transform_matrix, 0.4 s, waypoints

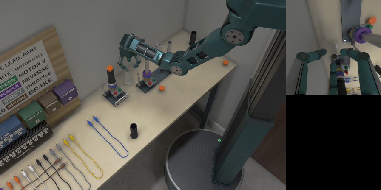R 543 -160 140, -1 1 -100, -35 94 1, 44, tips 0 -30 153, 26 15 152, -26 15 152. Base. Camera 210 829 1338, 15 -55 -82, -97 -24 -1
matrix: -0.938 -0.347 -0.008 0.543 -0.347 0.938 0.012 -0.160 0.003 0.014 -1.000 0.140; gripper: 0.044; thumb: 0.000 -0.030 0.153; index: 0.026 0.015 0.152; middle: -0.026 0.015 0.152
base: 0.000 0.000 0.000

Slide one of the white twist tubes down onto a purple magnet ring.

matrix: -0.938 -0.347 -0.002 0.553 -0.347 0.938 0.002 -0.144 0.001 0.003 -1.000 0.131; index: 0.026 0.016 0.152
